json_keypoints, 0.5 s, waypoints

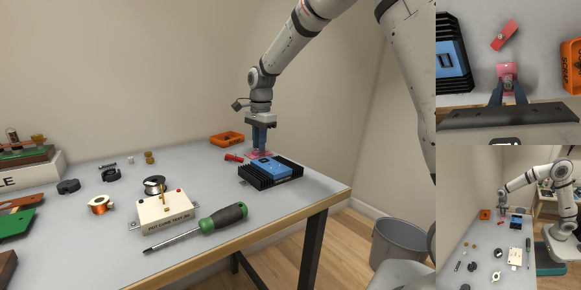R 566 -170 854, 0 0 -100, 98 -19 0, 22. Base. Camera 128 344 1107, 74 -57 -35, -62 -78 -3
{"arm": {"points": [565.3, -169.7, 974.2, 545.0, -165.7, 854.1, 586.7, -173.8, 854.3]}, "base": [0.0, 0.0, 0.000]}

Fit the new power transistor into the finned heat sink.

{"arm": {"points": [564.5, -169.2, 987.0, 555.1, -167.4, 867.0, 575.0, -171.3, 867.1]}}
